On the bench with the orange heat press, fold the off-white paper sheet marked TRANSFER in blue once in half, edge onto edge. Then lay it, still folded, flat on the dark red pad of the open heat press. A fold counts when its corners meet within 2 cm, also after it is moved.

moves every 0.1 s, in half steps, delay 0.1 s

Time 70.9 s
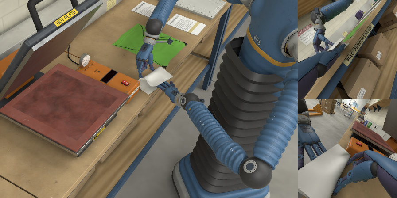C542 R533810637519597483437499422053t515494641i515590643m506534580r491532570e580751779 L560834609480593532549537421031t562380584i527339611m504328618r481337612e627772462

L502498500500500500500m500505505
hold
hold
hold
Lm500503503
R500496500t500498500i500502500
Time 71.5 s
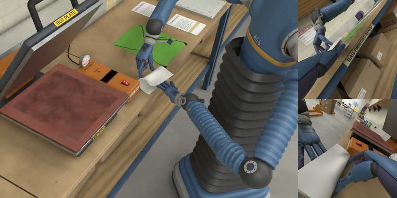C542 R533811637519597483437499422053t515494641i515590642m506534580r491532570e580751779 L560833609480592532548538421031t562380584i527339611m504329619r481337612e628773462

R494500501t500497500 L502504500495500497500m500502503
R491502504i500502500 L502506500495500495500
R489504506 L502506500
R489502508 Li501500500
R489500508 Lm500506506r501501501
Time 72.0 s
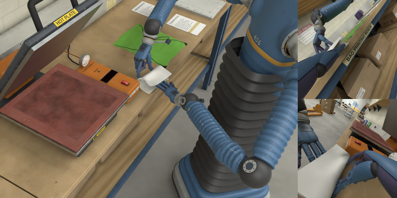C542 R531812638519597483437499422057t515491641i515592643m506534580r491532570e580751779 L560834609481593532549537421033t562380584i527339610m504326615r481336611e627772462

R489496508 Li501501501m500507507
R491492506500498500500
R496488503 Lr501502502
R502490500 L504502497m500507508
R507492496 Lm499508509
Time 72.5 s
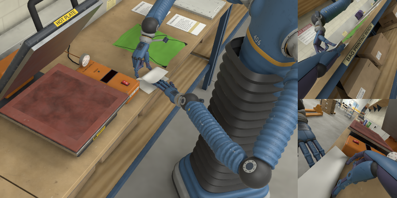C542 R528811640519597483438499422057t515491641i515592643m506534580r491532570e580750780 L560834609481593532549537421032t562380584i527339610m505326615r482337611e627773462

R511494494
R512494491 Li500501502
R512496491 Lm499509509r500502503
R512496489 Lm499509510
R512496489
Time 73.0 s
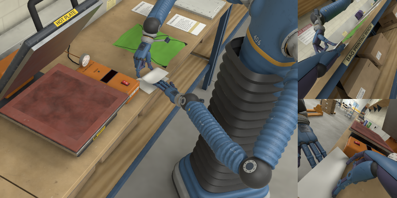C542 R531810638519597483438499422057t515491641i515592643m506534580r491532570e580750779 L560834609481593532549537421032t562380584i527339611m504327616r481337612e627773462

R512496491 Lm499509510
R512496491 Lm499510510
R512496491 Li500502501r501502502
R512496489 Lm500510510
R514496489 Lr501502502
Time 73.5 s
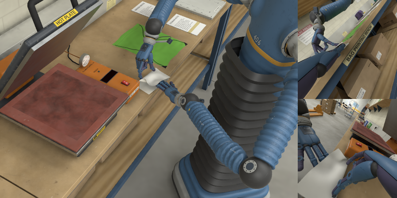C542 R533810636519597483438499422057t515491641i515592642m506534580r491532570e579751779 L560834609480593532549537421031t562380584i527340612m504327617r481337612e627773462

R514498491 Lm500510510
R512498491
R512498491 Li499500500m499510511
R512498491t501500500i500500499
hold
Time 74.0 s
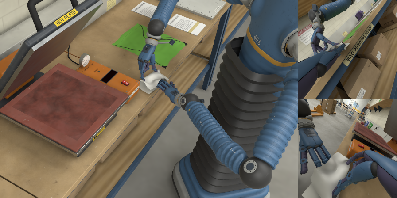C542 R536810634519597483438499422058t514490641i515592642m506534580r491532570e579753778 L560834609480593532548538421031t562380584i527340611m504327617r482338613e627773462

Rt502501500
Ri500501500 Li500499500r500502501
hold
Rt502502501 Li501500500r500501501
Lm499511511
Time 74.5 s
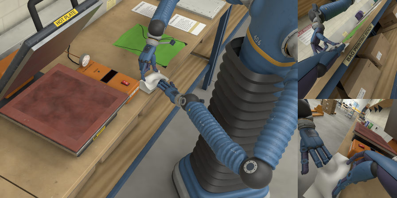C542 R536810633520597483438499422058t515490641i515592642m506534580r491532570e579753777 L560834609480593532548538421032t562380584i527339611m504327617r482338612e627773462

Ri500501501
R498498500
R495498503
R491498506t501502501 Lm500511511
R491498506 Lr499500500
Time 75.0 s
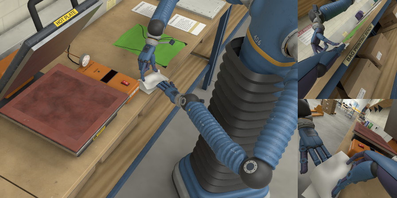C542 R536810634520597483438499422058t516490641i515593643m506534580r491532570e579753778 L560834609480593532548538421031t562380584i527340611m504328617r482338613e627773462

R491496508
R491496508i500499500
R493498506t499500500
R493498506t499499500
R493498506 Lr500499500
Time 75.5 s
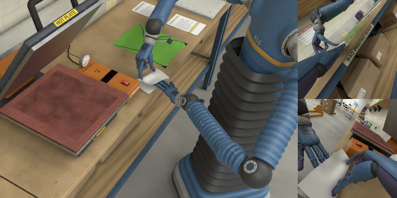C542 R533810637520597483438499422056t516492642i515592643m506534580r491532570e579751779 L560834609480593532548538421031t562380584i527340611m504327617r481338612e627773462

R491498506
R491498506
R493496508 Lm500512511
R493496508
R493498506
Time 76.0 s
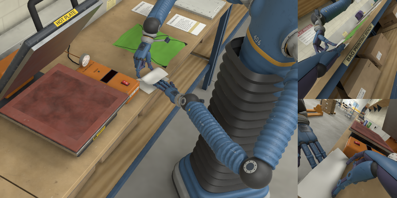C542 R530810638520597483438499422057t515491642i515592643m506534580r491532570e580750779 L560834609480593532548538421031t562380584i527340611m504328617r481337612e627773462

R491498506
R491496508 Lm500512512
R491494508
R491494508
Lm500512513
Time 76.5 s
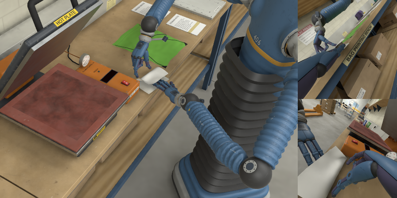C542 R527810641519597483438499422057t515491642i515592643m506534580r491532570e580749780 L560834609480593532548538421031t562380584i527340611m504328617r481337612e627773462

hold
hold
hold
hold
R505490497 L502498500
R509484496t500503500i500497500 L502492500
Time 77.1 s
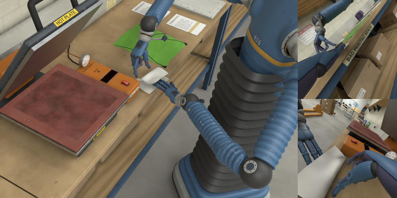C542 R527809641520597483438499422057t515491642i515592643m506534580r491532570e580749780 L560834609480593532548538421031t562380584i527339611m504328618r481337612e627773462

R511480496t500504500i500496500 L502490498
R511482494i500496500 L505490495
R512484491t499500500i500499500 L514494487
R512488491t499508502i500491499m500500499r500500499 L520498477m499506506
R509492494t500501500i500499500m500500501r500500501 L522500471m500505505
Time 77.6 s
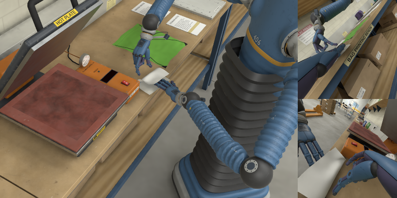C542 R529806640519597483438499422050t515495642i515587642m506534580r491532570e580748780 L562832607481593531549536421029t562380584i527339611m504332623r481337612e629770460

Rt500504501i500495500m501500500r500500499 L524500470m500504504
Rt500498499i500503500m500500501r500500501 L525500472m500503503
Ri500502500 L525498472m500502502
L523492473495500497500m500501501
L521480475493500495500m500500499
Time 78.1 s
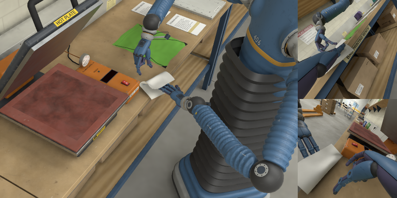C542 R530806639519597483438499422049t515496642i515586642m506534581r491532571e580748780 L568831600482594530549535420028t562380584i527340611m504334624r481337612e635767454

L520468477489500494500m500495495
L517460482486500493500m500495494
L512454487486500491500e462444494
L507452492485500489500m500498498e453442498
L502450500485500489500
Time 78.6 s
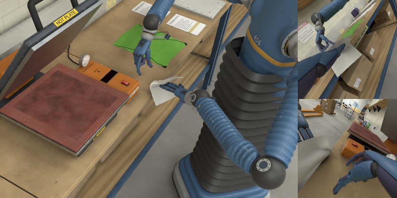C542 R530806639519597483438499422049t515496642i515586642m506534581r491532571e580748780 L571822595488598518551522417031t562380584i527340611m504328618r481337612e629754451

L497450505483500489500
L495448505483500489500
L495452507484500491500
L499470504491500494500
R504496497
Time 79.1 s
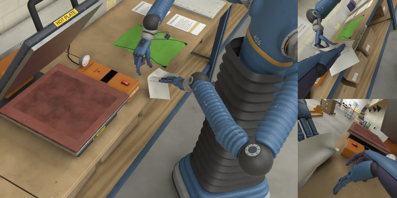C542 R530806639520597483438499422049t515496642i515586642m506534581r491532571e580748780 L570811596496600506553507415031t562380584i527340611m504327618r481337612e618745455

L504496497
hold
hold
hold
hold
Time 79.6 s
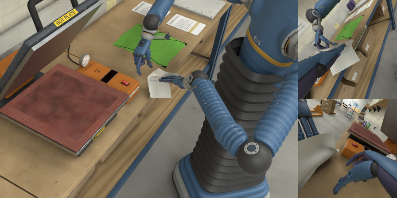C542 R530806639519597483438499422049t515496642i515586642m506534581r491532571e580748780 L570811596497600505553506415031t562380584i527340611m504327618r481337612e616744455

hold
hold
hold
hold
hold
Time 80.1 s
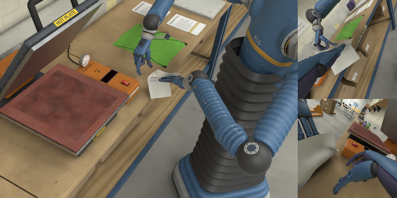C542 R530806639519597483438499422049t515496642i515586642m506534581r491532571e580748780 L570811596497600505553506415031t562380584i527340611m504327618r481337612e616744455

hold
hold
hold
hold
hold
